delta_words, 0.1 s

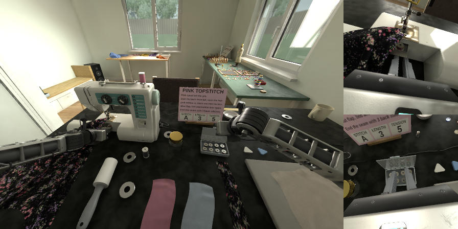R 228 357 374, 5 79 61, 100 0 -8, 22. L -366 439 479, 4 53 85, 100 0 -5, 12. Base. Head 6 34. Camera 478, 0 57 83, 100 0 0

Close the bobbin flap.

R right 0 L right 1 up 14 away 7 tipaway 0 B500500500 E500500
